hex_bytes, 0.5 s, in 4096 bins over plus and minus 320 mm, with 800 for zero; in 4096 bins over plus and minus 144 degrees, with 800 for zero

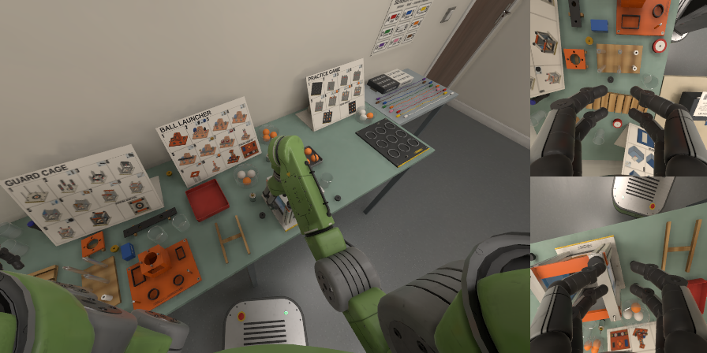R 55 637 353, 0 100 -1, -94 0 -34, 33, tips 19 -25 146, 18 24 147, -18 24 147, -18 -24 147. L -627 551 87, 1 100 0, 52 0 -86, 30, tips 18 23 146, 18 -23 147, -18 -23 147, -18 23 146. Base. Camera 835, 0 81 58, 100 0 0

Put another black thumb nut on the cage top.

7BB8808027FF7FC51EBBE800800800800800800800800800800800800800800800800800800C1E800800800800800800800800800800800800800800800
